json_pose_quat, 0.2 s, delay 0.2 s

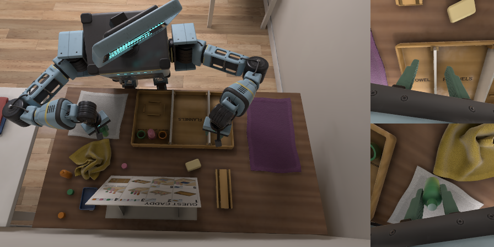R 371 -178 114, -1 -1 -100, 56 -83 0, 31. L 463 340 163, -1 0 -100, -38 -93 1, 52. Base. Camera 816 160 1157, -39 5 -92, 11 99 1
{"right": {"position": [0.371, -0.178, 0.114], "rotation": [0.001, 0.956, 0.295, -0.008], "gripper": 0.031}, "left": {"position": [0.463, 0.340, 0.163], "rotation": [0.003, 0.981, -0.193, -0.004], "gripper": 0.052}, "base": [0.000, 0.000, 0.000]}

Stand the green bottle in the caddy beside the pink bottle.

{"right": {"position": [0.372, -0.093, 0.114], "rotation": [0.002, 0.927, 0.376, -0.005], "gripper": 0.000}, "left": {"position": [0.463, 0.340, 0.162]}}
